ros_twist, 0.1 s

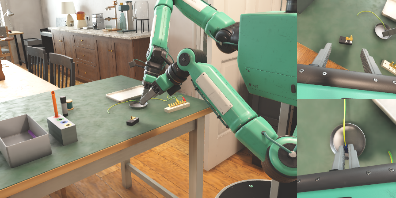R 423 -424 22, 38 -2 -92, -46 -87 -17, 9. L 511 -223 118, 33 -67 -67, -89 -45 0, 66. Camera 989 542 427, -50 -80 -33, -84 54 -4

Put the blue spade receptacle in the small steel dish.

right_twist: {linear: {x: 0.000, y: 0.000, z: 0.000}, angular: {x: 0.00, y: 0.00, z: 0.00}}
right_gripper: {position: 0.000}
left_twist: {linear: {x: 0.000, y: 0.000, z: 0.000}, angular: {x: 0.00, y: 0.00, z: 0.00}}
left_gripper: {position: 0.066}
